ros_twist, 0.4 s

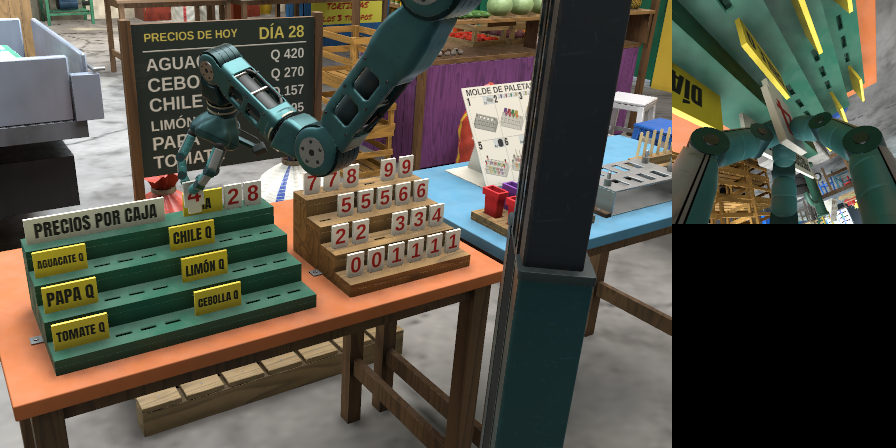R 536 -164 238, 35 35 -87, 27 85 45, 2, tips 0 -8 150, 12 7 152, -5 3 151. Base. Camera 60 1063 709, 14 -91 -39, -99 -16 2

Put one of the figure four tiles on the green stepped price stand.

twist: {linear: {x: 0.187, y: 0.154, z: 0.004}, angular: {x: 0.03, y: 0.02, z: -0.01}}
gripper: {position: 0.002}
thumb: {thumb_x: 0.000, thumb_y: 0.000, thumb_z: 0.000}
index: {index_x: 0.000, index_y: 0.000, index_z: 0.000}
middle: {middle_x: 0.000, middle_y: 0.000, middle_z: 0.000}
cmd_vel: {linear: {x: 0.000, y: 0.000}, angular: {z: 0.000}}
